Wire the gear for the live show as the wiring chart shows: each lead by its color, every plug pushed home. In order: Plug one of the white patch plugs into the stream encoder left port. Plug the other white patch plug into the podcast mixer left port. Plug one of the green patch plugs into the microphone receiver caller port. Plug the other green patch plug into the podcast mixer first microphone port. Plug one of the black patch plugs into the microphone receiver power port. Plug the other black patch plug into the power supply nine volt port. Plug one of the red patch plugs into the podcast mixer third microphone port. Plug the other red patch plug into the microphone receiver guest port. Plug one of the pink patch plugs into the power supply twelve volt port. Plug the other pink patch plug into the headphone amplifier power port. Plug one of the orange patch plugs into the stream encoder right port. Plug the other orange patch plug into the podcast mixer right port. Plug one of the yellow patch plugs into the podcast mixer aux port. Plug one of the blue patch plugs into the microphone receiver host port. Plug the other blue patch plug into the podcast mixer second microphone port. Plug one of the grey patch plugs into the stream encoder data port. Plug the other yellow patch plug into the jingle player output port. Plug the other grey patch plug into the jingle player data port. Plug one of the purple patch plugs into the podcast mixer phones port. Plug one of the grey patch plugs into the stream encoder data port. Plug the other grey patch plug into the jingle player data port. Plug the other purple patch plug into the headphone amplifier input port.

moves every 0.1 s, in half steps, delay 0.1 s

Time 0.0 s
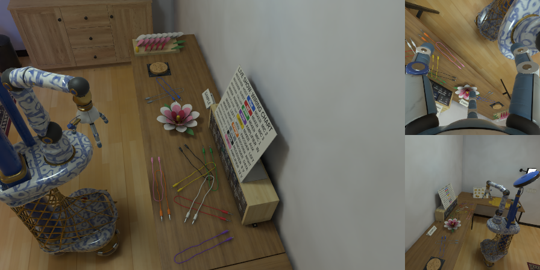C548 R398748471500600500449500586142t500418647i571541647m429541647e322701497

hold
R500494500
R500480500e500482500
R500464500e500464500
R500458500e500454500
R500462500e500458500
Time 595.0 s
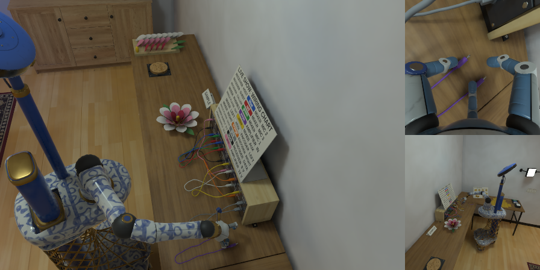C548 R551846406547582533576481438052t500466636i529517636m471517636e444770374

R487500510490498496500t500507496i491495496m509495496
R489504509491498495500
R490506506492498497500t500502499i495497499m504497499
R492506506492500497500t500503500i497498500
R493510505495500498500t500500501i499499500m501500500
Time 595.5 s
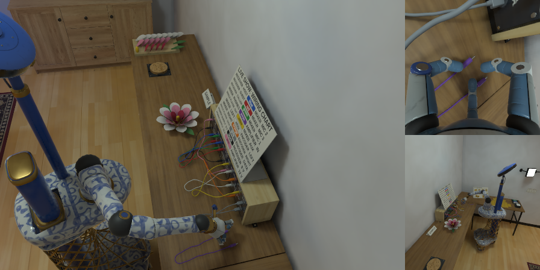C548 R548847408550583526576473440032t500474632i520512632m480511632e443764374

R497510503t500501499i495497498m505497498
R498514501497500499500t500502500i499500500m501500500
R498514501t500503499i497499499m502499499
R500514500t500507498i494496497m506496497
R500514500t500501500i500499500m500500501
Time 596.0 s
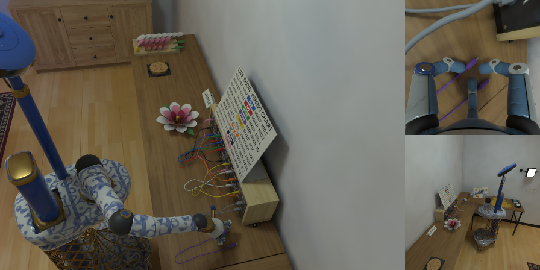C548 R547850408551583525575471441023t500478632i516509631m484509631e444764374

R500512500t500500501i503502502m497502502
R500508500i505503502
Ri503502501
hold
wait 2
R500504500
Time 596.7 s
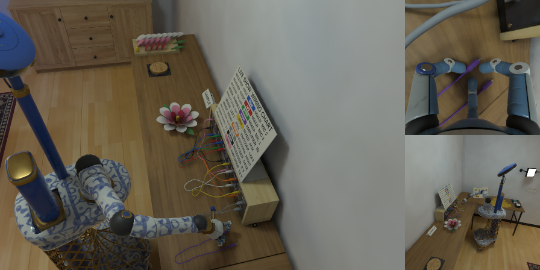C548 R548852408551583525575471441028t500478633i519511633m481511633e444765375

R500508500
R500510500
R500510500
R498510501
R500508500
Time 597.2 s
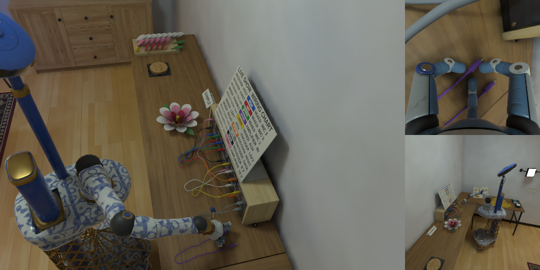C548 R547854408551583525575471441028t500478632i519511633m481511633e444767375

R500500500
hold
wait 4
R500502500t500503501i498499500m502499500
R500506500t500506500i496497500m504497500
R500508500m504497500
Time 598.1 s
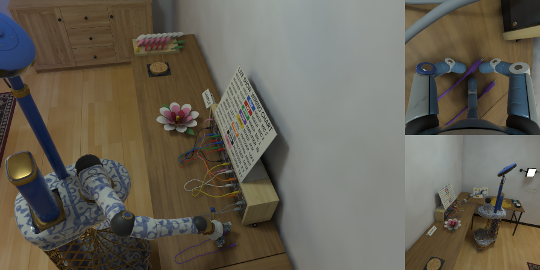C548 R547854408551583525575472441025t500480633i518511633m482511633e445767375

R502508499t500504500i496497500m504497500
R502508499t500503500i495498500m505498500
Rt500503500i495498500m505498500
R504508498t500504501i495498500m505497500
R504508498t500504501i496497500m504497500
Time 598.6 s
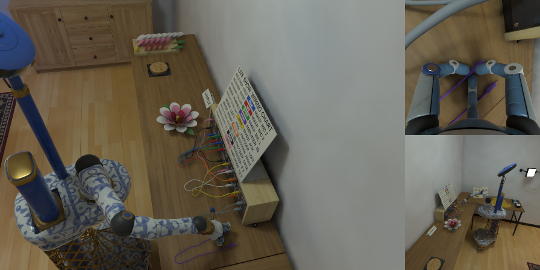C548 R547855409550583525575472441011t500486632i512507633m489507633e445767375

Rt500504501i500499500m504497500
R500508500t500505500m500500499
Rt500502498i496498498m504498497
Rt500503497i494496496m505496495
R502504499
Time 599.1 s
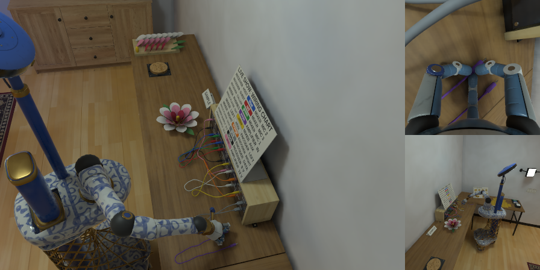C548 R547855408551582525575471441007t500490633i511506632m490506633e445767375

R502500499i495497498
R502492499m505496497
R502482499i498500501
R500472500i499500500m506496496
R499466503t500504496i498500499
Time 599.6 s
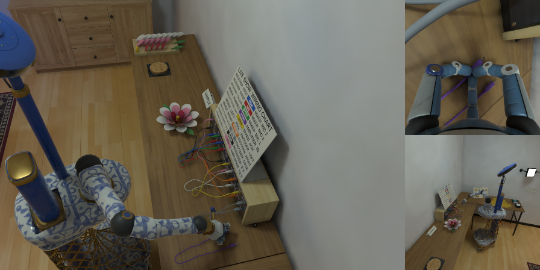C548 R548853408551583525575471441004t500489633i508505631m491506633e444765374

R501460502t500505497i496497497m507495495
R500450500i495497496m508495494
R500442500t500506496i494497496
R500438500t500507496i495497497m509494493
R500442500
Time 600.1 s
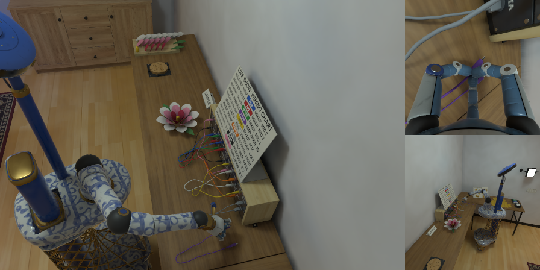C548 R548838408551583524575471441001t500490632i505503629m492506633e442758374

R500448500t500507495i495497497m510493492
R500460500
R500474500
hold
R500496500
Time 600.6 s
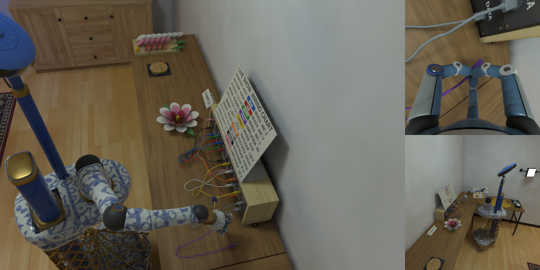C548 R548829408551583525575471441001t500490632i505503629m492506633e440753374

hold
hold
R494486516
R489470535502502499500
R482452555501504497500
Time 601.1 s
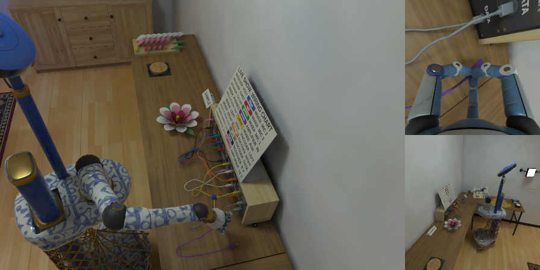C548 R546826411551582525575471440001t500490632i505503629m492506633e439750375

R477442570501504497500
R472434583503504497500
R470434589503504497500t500508495i494496496m511492492
R469440591503506497500t500509494i493496495m512491490
R469444596503506497500t500508495i494496496m511492492
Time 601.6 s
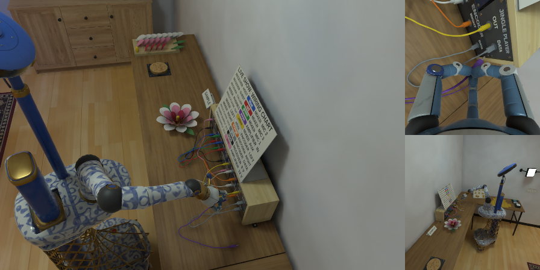C548 R540810432555580523570469436001t500491633i505503630m492506633e437729384

R468452598503506497500m511492491
R465462602503506497500i494497496
R464476606503506497500
R463488609503506497500i493496495
R463504609503506497500i494497496
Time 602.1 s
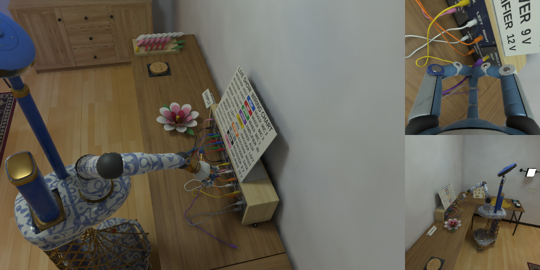C548 R531802459560577521565468431001t500491633i505503630m492506633e437710406

R462516607503508497500e524484568
R464528604503508497500e542512539
R465536602503508497500e558530530
R470542599502506495500e569542534
R477548594502506495500e572550543
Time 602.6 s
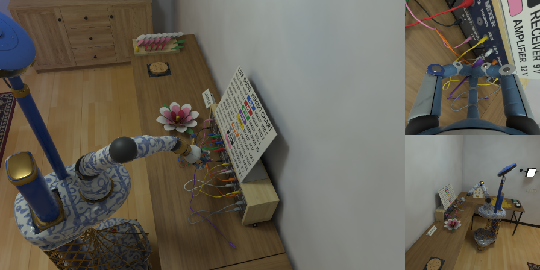C548 R521811488565574518559466427001t500491633i505503630m492506633e449713419

R507550573503506497500e570558542
R540548553i493496495e563562536
R559544532t500509493i492495494m513491489e552558526
R562538519t500510492i491495493m514490488e541550520
R552528511t500511492i490494492e530540514
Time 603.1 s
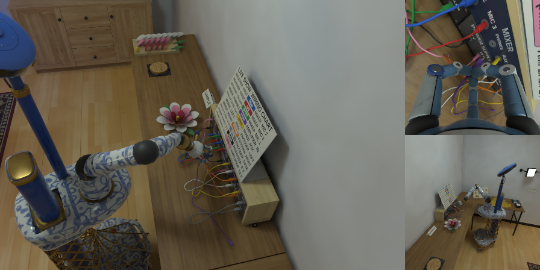C548 R531821499566574517557466425001t500491633i505503630m492506634e464727428

R540520507
R524510501
R509502501t500510493i492496494m513491489
Rt500508494i494497496m511492491
hold
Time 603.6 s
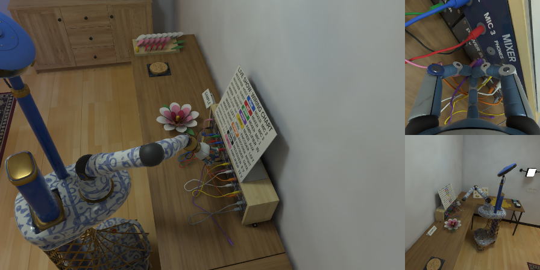C548 R536824500566573517557466425001t500491633i505503630m492506634e466731429

R502500499
R504500500
R507500501498502501500
R510498502
R510498502499502503500
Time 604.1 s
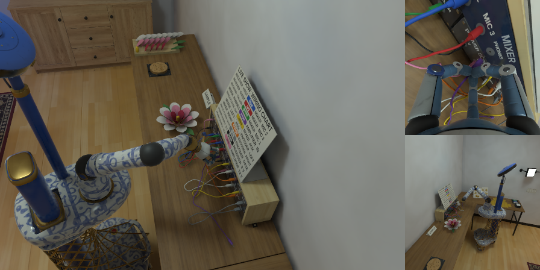C548 R538824501565574516557466425001t500491633i505503630m492506634e467731431

R509500501
R510500502501504502500
R510498502
R510498502499502503500
R509498501
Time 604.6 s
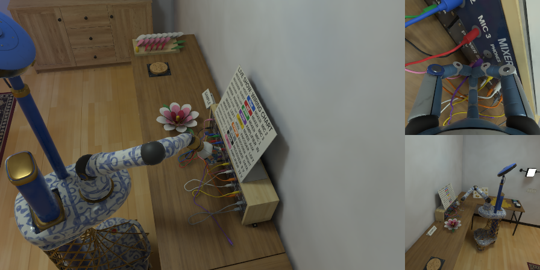C548 R540824501564575514556467424001t500491633i505503630m492506634e467732432

R509500501
R507502501
R507500501
R506500500
R506500500
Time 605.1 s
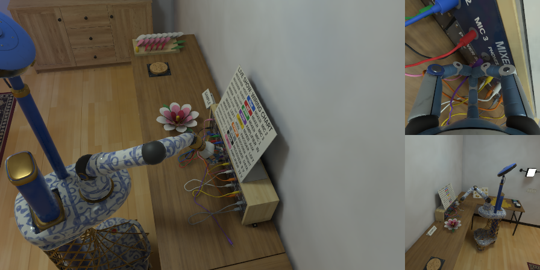C548 R542825501564576514556467424001t500491633i505503630m492506634e468733433

R509500501
R510498502
R510498504
R510500504t500509494i493496495m512491490
R510500504t500510493i492495494m514491489
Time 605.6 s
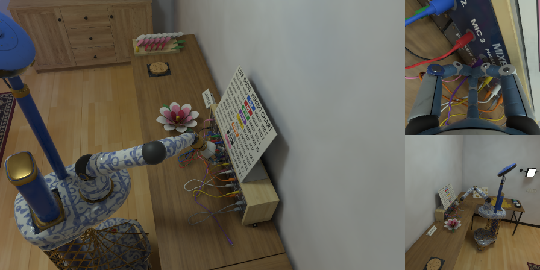C548 R544825502564576514556467424001t500491633i505503630m492506634e468734434

R510500502t500511492i490494492m515490487
R512500502
R512502504
R514502503
R517502504
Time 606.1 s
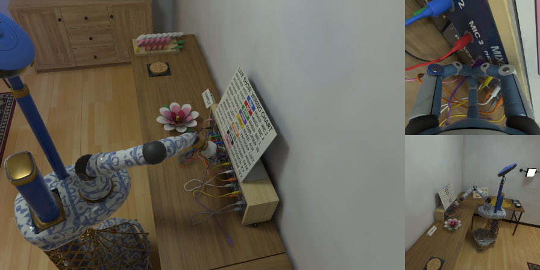C548 R545825502564576514556467424001t500490633i505502630m492505634e469734434

R517502504
R512502504
R512500504
hold
hold
R505502502t500509495i494497496m512492491
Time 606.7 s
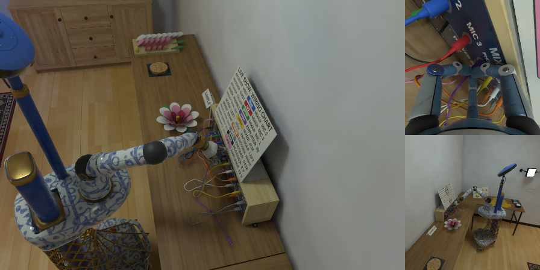C548 R546825502564576514556467424001t500490633i504502630m491505634e469735435

R500502500t500492506i509505508m496502504
R498502501t500471513i527516515m475514512
R497500499t500468512i536521515m467519512
R488494496t500472506i541524514m471516508e496496491
R474484494t500484501e489482485
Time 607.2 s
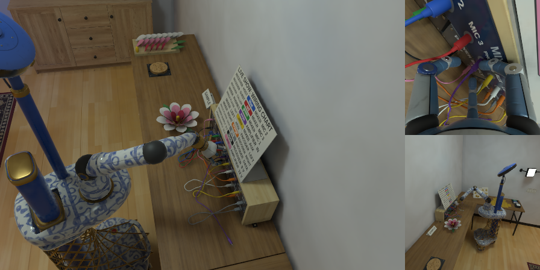C548 R544824502564575514556467424058t500460646i526515644m464521646e468734433

R452470488498500505500t500490499i527515502m491505500e475462482
R429460482498502510500t500495498i519511499
R415456473497504514500t500499500i504502500m499500500
R420456464498508516500t500501501i494496500m502499500
R453468444497518514500i491495500e457454475
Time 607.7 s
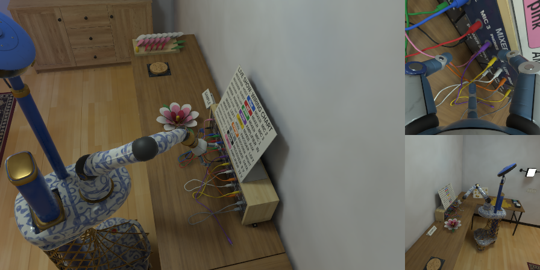C548 R527815496559580512556470422087t500451646i549528647m457525646e458719428

R488482425497528508500i493496500
R514494414500536504500
R523498415501538502500
R526502413501538502500
R526504413498538501500e499506483
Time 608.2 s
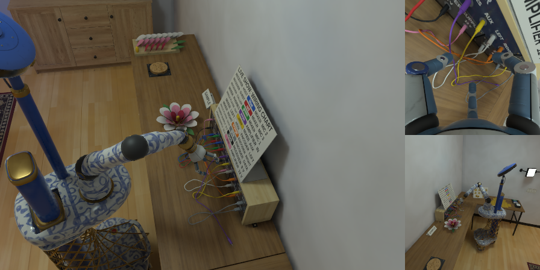C548 R529813474556582495531472409081t500452646i542524646m458524646e453715423

R527506415498536501500e504510483
R526508417500536500500e505510485
R525514416500538500500e508512488
R527516415500538500500e512518488
R527518415497536499500e514520487
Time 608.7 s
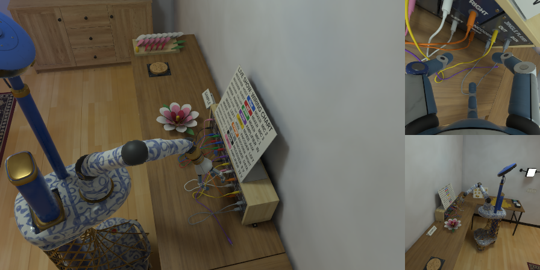C548 R536815451551583476500472404081t500452646i542524647m458524646e454719419

R525522416499536498500
R525526416500536500500
R527530415500538500500
R526530417500536500500
R526532417499536498500
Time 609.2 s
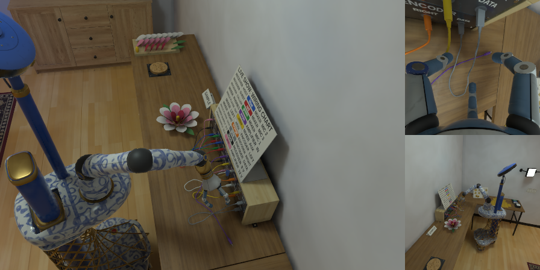C548 R542823429540583461468472409081t500452646i542524647m458524646e459726416

R527538415499536498500e526550485
R528544417498534501500
R527552430500524500500
R525556446499512498500
R519550462
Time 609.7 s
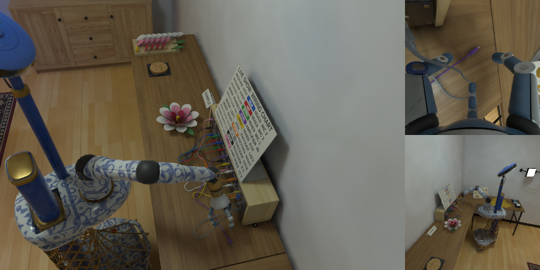C548 R549835409529583452447472420081t500452646i542524647m458524646e466740413

R513536475
R509518490t500501501
R504506498
R500500500
hold
